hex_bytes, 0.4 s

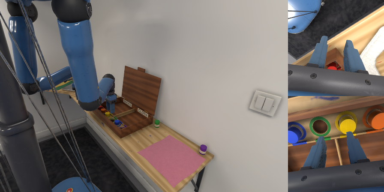R -208 538 953, 2 100 1, -65 0 76, 42. L -458 502 1061, 0 100 0, 8 0 100, 34. Base. Camera 627, 2 40 91, 100 -5 0

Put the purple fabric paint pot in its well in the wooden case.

5CB2997BB81470B84A835800800800800800800A2E800800800
